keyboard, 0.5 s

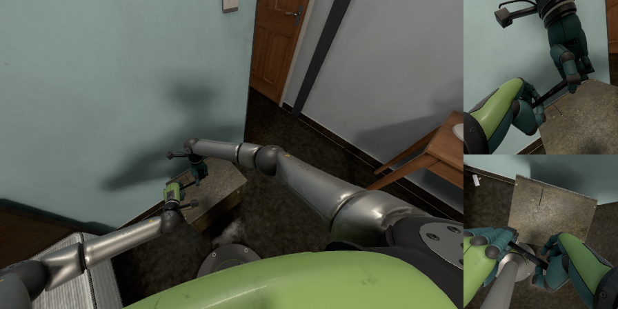R -161 702 323, 15 66 -74, -16 75 64, 12, tips 17 28 107, 18 66 108, 7 44 74, -10 40 66, -22 39 60. L -240 721 313, 8 89 45, 42 38 -82, 0, tips 17 -41 105, 20 -49 107, 6 -45 64, -11 -43 56, -22 -41 52. Camera 949, 0 81 59, 100 0 0

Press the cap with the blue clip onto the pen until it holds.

R> d1 r5 k2 l2
